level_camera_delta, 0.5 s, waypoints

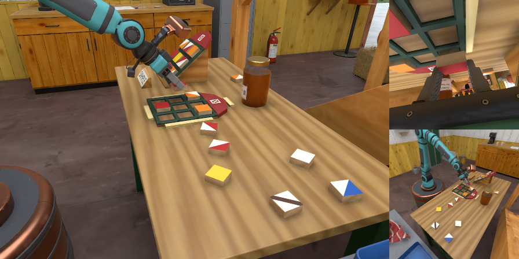R -57 334 917, 62 75 23, -34 0 94, 43. Camera 404, 0 49 87, 100 0 0

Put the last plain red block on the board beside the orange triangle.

R489515490500505500490
